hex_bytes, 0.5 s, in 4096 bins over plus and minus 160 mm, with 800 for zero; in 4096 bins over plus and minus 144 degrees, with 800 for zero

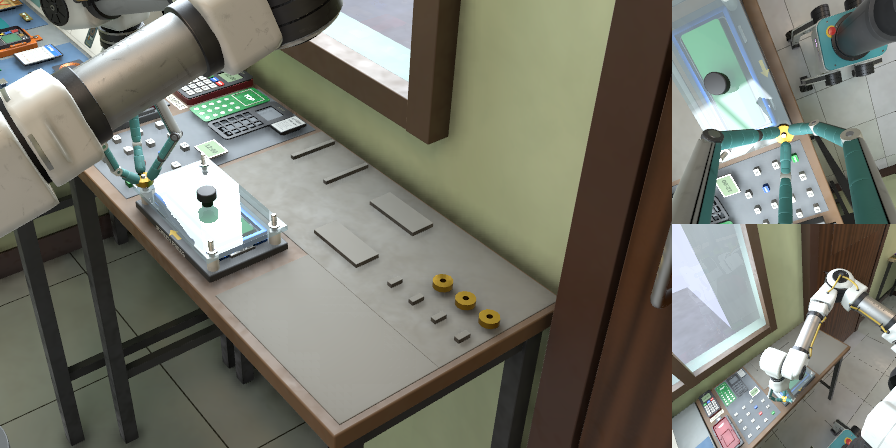R -277 719 1106, 0 100 1, -96 0 27, 15, tips 0 -13 197, 14 5 197, -10 9 197. Base. Camera 782, 0 59 81, 100 -1 0

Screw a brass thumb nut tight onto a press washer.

7FF7FA7FF7FD7FE4D8FFF800800800800800800800800800800800800
